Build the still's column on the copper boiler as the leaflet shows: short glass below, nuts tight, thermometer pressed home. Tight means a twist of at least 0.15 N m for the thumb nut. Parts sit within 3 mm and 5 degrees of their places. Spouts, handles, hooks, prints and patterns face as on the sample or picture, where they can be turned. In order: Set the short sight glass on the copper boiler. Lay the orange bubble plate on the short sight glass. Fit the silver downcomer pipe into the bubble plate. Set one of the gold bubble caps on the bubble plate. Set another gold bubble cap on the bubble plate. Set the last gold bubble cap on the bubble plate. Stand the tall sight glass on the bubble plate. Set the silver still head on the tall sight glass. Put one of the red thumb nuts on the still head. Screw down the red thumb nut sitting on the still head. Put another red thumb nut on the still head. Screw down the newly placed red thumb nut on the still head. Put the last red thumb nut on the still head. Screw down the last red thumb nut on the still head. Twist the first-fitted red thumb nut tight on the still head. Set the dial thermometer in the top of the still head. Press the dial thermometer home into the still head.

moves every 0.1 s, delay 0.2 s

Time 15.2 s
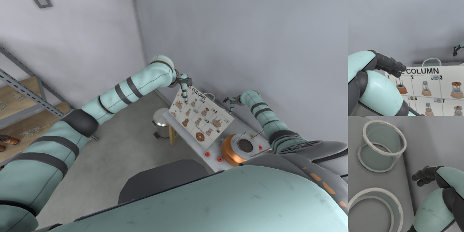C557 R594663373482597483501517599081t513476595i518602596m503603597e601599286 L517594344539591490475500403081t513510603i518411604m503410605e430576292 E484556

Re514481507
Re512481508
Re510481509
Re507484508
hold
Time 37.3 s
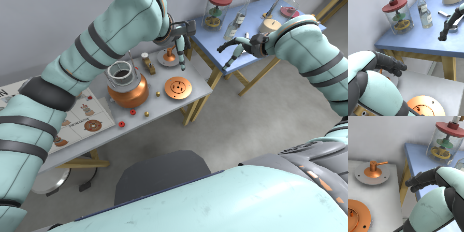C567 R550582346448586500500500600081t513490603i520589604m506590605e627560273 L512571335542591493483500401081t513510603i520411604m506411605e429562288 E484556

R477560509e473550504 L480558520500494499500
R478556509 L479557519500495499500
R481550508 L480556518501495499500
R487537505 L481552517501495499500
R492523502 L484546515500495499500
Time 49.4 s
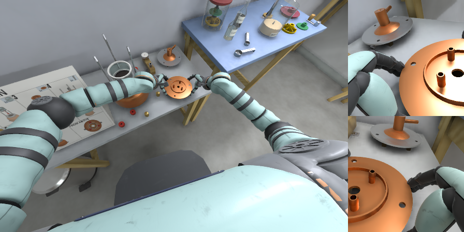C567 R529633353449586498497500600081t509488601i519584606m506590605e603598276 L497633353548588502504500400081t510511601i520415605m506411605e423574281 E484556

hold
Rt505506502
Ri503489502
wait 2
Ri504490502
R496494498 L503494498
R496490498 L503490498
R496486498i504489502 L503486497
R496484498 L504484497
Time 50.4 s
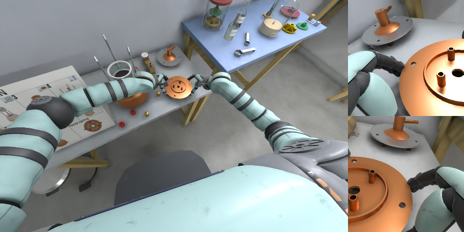C567 R529633353449586498497500600081t510487601i519584606m506590605e603598276 L497633352548588502504500400081t510511601i520415605m506411605e422574281 E484556

R496483498 L503484498
R496484498 L503484498
R496486498 L504485498
R497490498 L504489498
hold
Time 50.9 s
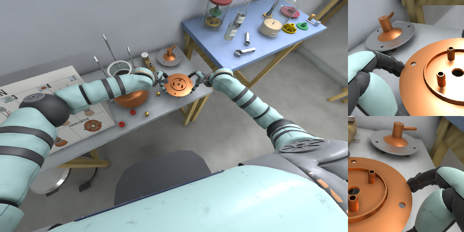C567 R529627354449586498497500600081t510487601i520584606m506590605e604595277 L497627352548588502504500400081t510511601i520415605m506411605e421572282 E484556

R496495497
hold
hold
R496495498
hold
hold
hold
hold
Ri503489502
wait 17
R494487495 L501487495
R492477492500500501500 L499476493
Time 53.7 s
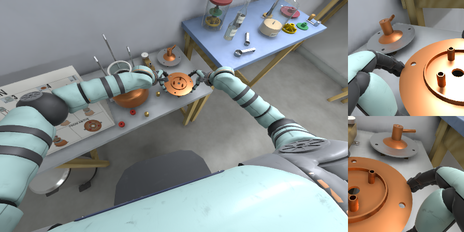C567 R529625354449586498497500600081t510487601i520584606m506590605e605595278 L497626352548588502504500400081t510511601i520415605m506411605e420571282 E484556

R490464489 L497464491500502500500e488477504
R488454487501500500500 L496454489500503500500e485470504
R487448487501501500500t507506502 L494449489e484468502
R486447488 L493447490499503499500
R485447489500500501500t507507502 L492446492
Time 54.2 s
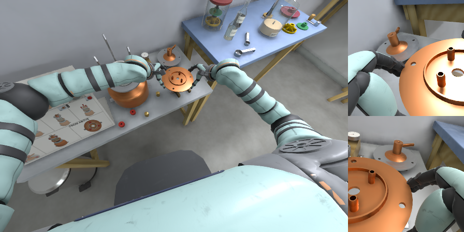C567 R526610350449586500500500600081t509487601i520584606m506590605e606592280 L494610349547588502502501400081t510511601i520415605m506411605e414563283 E484556

R483447490500501501500t505507502 L490447493500503500500
R480447491500502500500 L487447494500504500500
R476448493500502500500i502490502 L484449496500504499500
R471452494501502500500 L479451498500504499500
R466456495501502501500 L473455499500504500500
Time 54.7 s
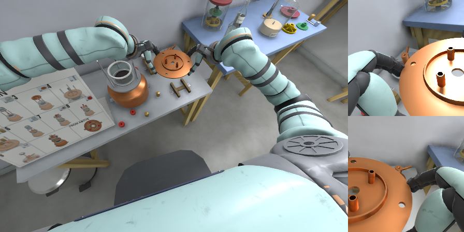C567 R519584346449586502504500600081t509489601i520584606m506590605e604579294 L487584347547588500498501400081t510511601i520415605m506411605e404546281 E484556

R459462496500502501500t504505501i503488502e458477536 L466461500500505500500
R453469496500503500500t507505501e451480533 L461469501500505500500
R449477497501503500500e448482528 L456477501500505499500
R447484497501503500500t507504501e447486522 L454484501500505499500
R446491496501503501500t508504502i503488503e445492516 L454491500500505500500i503511502
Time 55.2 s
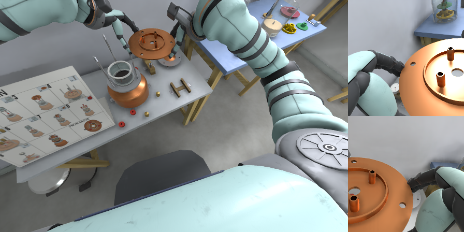C567 R499566345450586506511499599081t509490601i519584606m506590605e587565313 L467566348547588497491501400081t510511601i519415605m506411605e394536273 E484556

R447495495501502501500t506504501i503488502e447495510 L454495499501504500500
R449500494501502501500t508505502i503489502e449497506 L456499498501504500500
R454502494501502501500t507506502i504490501e453499502 L461502498500504500500
R465503495500502501500i504491501 L473503498500503500500
R478503495t508507502i504492501 L485502498
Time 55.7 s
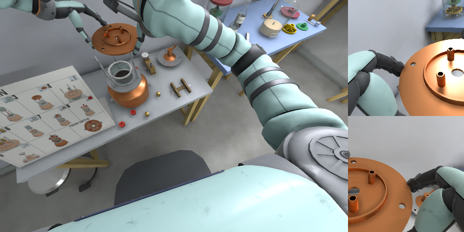C567 R472565344450586510517498599081t509488601i519583606m506590605e560560321 L441565349548588494485502401081t510511601i519415605m506411605e385538263 E484556

R490500496 L496500497500502500500
hold
Ri503490502
hold
hold
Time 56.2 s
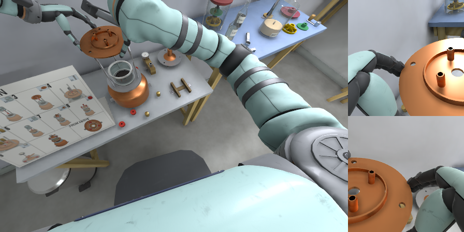C567 R464567343450586511519499598081t510488601i520583605m506590605e550560320 L433567349548588493482502402081t509511601i520415605m505411605e383541260 E484556

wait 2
R499496498
hold
Li503511502
hold
R499498498 L507496498
R500501498 L507499498501501501500
R501503498501500501500 L508501498
R501503498 L508501498500501501500
R501502498500500501500 L508500498
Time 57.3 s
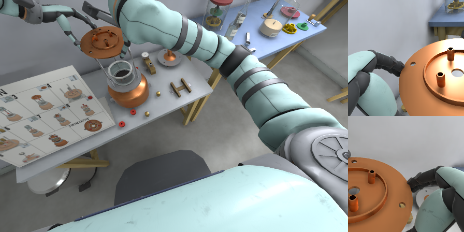C567 R464568344450586511519498598081t510489601i520584606m506590605e550561320 L433568349547588493482502402081t509511601i520415605m505411605e383541260 E484556

R500502498 L507500498
R500501499t507505501 L507500497
R499500499 L506500497
R499499498 L506499498
hold
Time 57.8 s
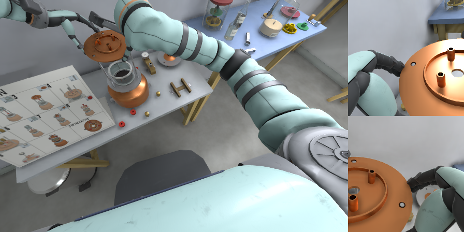C567 R465571344449585512519498598081t510489601i520584606m506590605e552564320 L434571349546588493482502402081t509511601i520415605m505411605e383542261 E484556

hold
hold
Rt507504501
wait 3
R499504498 L506504497
R499512498 L506512497
R499517498 L506516497
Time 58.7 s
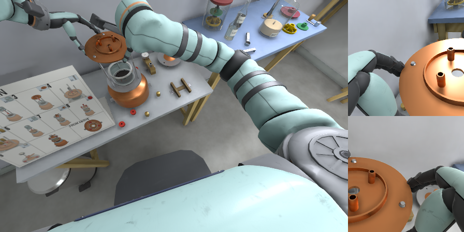C567 R465572344449585512519498598081t510490601i520584606m506590605e552564320 L434572350546588493482502402081t509511601i520415605m505411605e383543261 E484556

R499519498 L506518498
R499520498 L507519497
R499520499 L507519497
R499520498t507504501 L506519497
R499520498 L506520498
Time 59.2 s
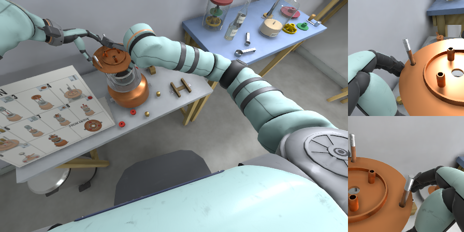C567 R465584343449585512519498598081t510490601i520584606m506590605e554571317 L434584349546588493482502402081t509511601i520415605m505411605e383548260 E484556

R499518499 L506518498e505509504
R499516498 L506516497
R499511498i502490502 L506511497
R499506499 L506506498
R499501498 L506500498
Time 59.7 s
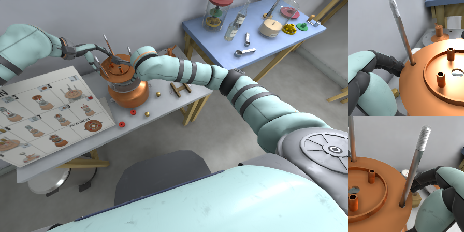C567 R465597344449585512519498598081t510489601i520584606m506590605e556577315 L434596349546588493482502402081t509510601i520415605m505411605e383554260 E484556

R499499498
hold
hold
hold
hold
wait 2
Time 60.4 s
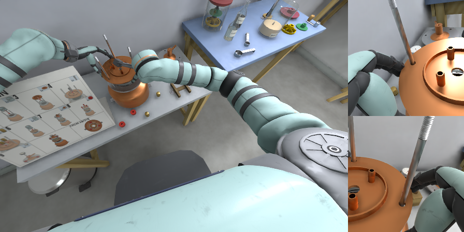C567 R465598344449585512519498598081t511490601i520584606m506590605e556578314 L434598350546588493482502402081t510510601i520415605m505411605e384556260 E484556

R504498498t505506502i502488502m500497500 L502498498t507494502i502514503m500502500
R509499497t504506502 L497498499
R511499496t504506502 L494498499
R512497496t501503501i499493501 L492498499500500500500t503494502i500512502
R508497497t499498501i499505500 L492497499500499500500t501496501
Rt497497501i498512498 L492498500t497501501i500502500
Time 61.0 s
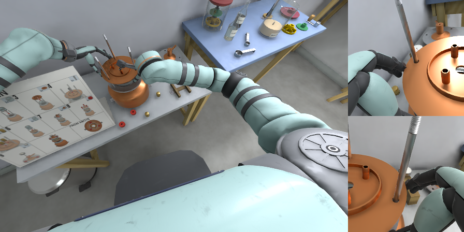C567 R468598343449585511519498598074t515494603i522574607m506587605e559579314 L432598350547588493482502402079t515508602i522421607m505412605e384556260 E484556

Rt499497500i499512498 L495498500t496503501i499492499
Rt499499500i499507498 Lt499504500i498487498
L501498499t499502500i498488498
Ri500502499 Li499493498
hold
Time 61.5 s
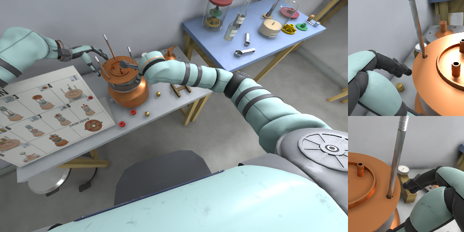C567 R470598343449585511519498598081t514492604i520585606m506587605e560579314 L428598351547588493483502402079t513508604i521420607m505413605e383557260 E484556

Ri500501500
R502499499
L502498500
Li500497499
hold
hold
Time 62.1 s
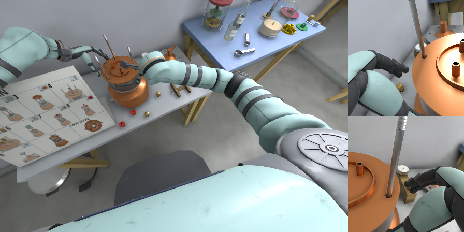C567 R470598343449585511519498598081t513492604i520587605m506587605e561579314 L428598351547588493483502402081t513508604i520416606m505413605e383557260 E484556

R507495501e507494503 L497491499
R514493506500499500500t500504500i500498500m500497500 L494482500500501501500t500495500i500500499m500503500
R520495517500496501500t500510500i500492500m500492500 L495469500500503502500t500490500i500506499m500509500
R525498530500494503500t499513500i500489500m500488500 L498457498501505502500t500487500i500509499m500513500
R526502541499492504500t499512500i500489500m500488500 L498448492501506503500t500488500m500512500
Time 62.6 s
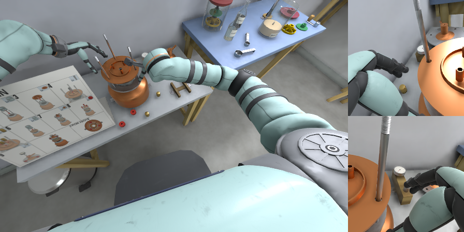C567 R474597345449585510517498598078t513495604i520585605m506586605e564577315 L427593351546589493481501402077t513505604i520416606m505414605e383555260 E484556

R524506548499491504500t500512500i500488500m500488500 L498445483501508504500t500487500i500508499m500512500
R520512551500490504500t500513500i500488500m500488500 L497455467501510504500t500489500i500512500m500512500
R515517551500490504500t500506500i500489500m500489500 L497470453501510504500t500495500i500504500m500502500
R508518544500492504500t500504500i500495500m500495500 L500488445501509504500t501484498i500509500m500507499e481486463
R504518536501494503500t500503500i500496500m500496500 L505505441500509504500t500498500i500503500m500504500
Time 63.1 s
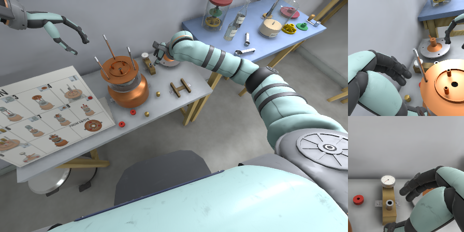C567 R485602370442582500501501600041t513514605i520566605m506567605e578573314 L424568340538592489468502405042t513487604i520432605m505433605e379542256 E484556

R501516524501496502500t500499500i500499500m500499500 L510514441500508503500t500494499i500505500m500505499
R500511514t501508499i500495499m500495499 L515518443500507502500t501483495i499512498m500511497
R499505505500499501500t500502500i500499500m500499500 L521521446499506502500t500503500i500501500m500500501
R500501500t500507499i500496499m500497499 L526522450499505502500
Rt500498500i500502500m500501500 L528520457499504501500
